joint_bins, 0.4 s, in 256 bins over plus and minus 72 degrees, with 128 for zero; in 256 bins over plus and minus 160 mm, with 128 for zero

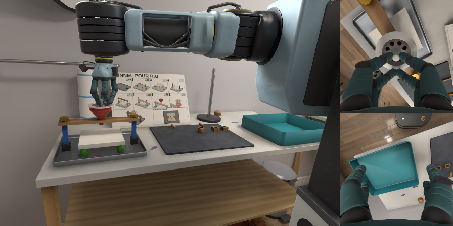R joints 109 54 -93 108 -75 98 145, 441 -207 289, 0 0 -100, 0 100 0, 112, tips 19 -66 131, 19 66 131, -19 66 131, -19 -66 131. L joints 100 110 -96 98 -93 94 -24, 299 594 187, 0 0 -100, 98 -21 0, 8, tips 19 11 130, 19 -13 130, -19 -6 128, -19 6 128. Torso joints 714. Base. Camera -390 389 338, 96 -4 -26, -3 -100 6

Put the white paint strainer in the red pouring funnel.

128 128 128 128 128 128 128 255 128 128 128 128 128 128 128 128 128 128 128 128 128 128 129 128 128 129 128 7 128 137 132 128 113 134 128 120 133 128 138 133 128 128 128 128
